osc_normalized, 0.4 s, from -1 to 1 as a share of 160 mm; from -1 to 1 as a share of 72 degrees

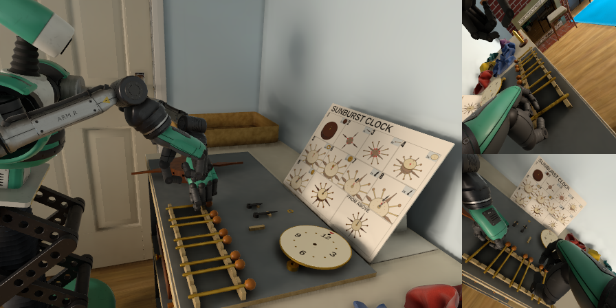R 441 -405 164, -1 0 -100, 100 0 -1, 8, tips 17 31 107, 18 64 108, 7 43 74, -10 40 66, -22 39 60. L 489 -255 25, 0 1 -100, 0 100 1, 7, tips 18 -31 107, 18 -64 108, 6 -43 74, -10 -40 66, -21 -39 60. Base. Camera 334 -1009 457, 30 89 -34, 95 -31 3

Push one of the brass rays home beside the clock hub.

[0.000, 0.000, 0.000, 0.000, 0.000, 0.000, 0.84, 0.000, 0.000, 0.000, 0.000, 0.000, 0.000, 0.000, 0.000, 0.000, 0.000, 0.000, 0.000, 0.000, 0.000, 0.000, 0.000, 0.000, 0.000, 0.000, 0.000, 0.000, 1.00, 0.000, -0.032, 0.000, 0.007, 0.031, 0.001, 0.000, 0.000, 0.000, 0.000, 0.000, 0.000, 0.000, 0.000, 0.000, 0.000, 0.000, 0.000]
